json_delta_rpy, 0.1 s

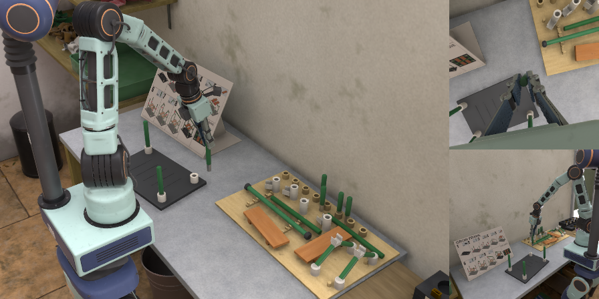R 434 141 1047, 28 -1 -96, 0 -100 1, 15. Base. Camera -367 -1116 2012, 47 68 -56, 82 -57 -1

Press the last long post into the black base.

{"arm": {"position": {"x": -7.3, "y": 13.8, "z": -8.2}, "grip": 0.00}}
